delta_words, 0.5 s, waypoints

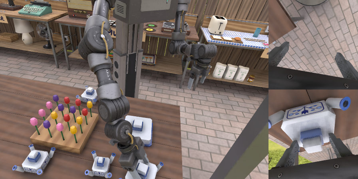R 73 623 333, 47 87 -18, 36 0 93, 72. L 411 537 829, 0 100 0, 82 0 58, 110. Camera 691, 4 59 81, 100 -7 0

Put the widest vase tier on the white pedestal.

R left 1 down 3 tipaway 0 close 33 L right 0 tipaway 0
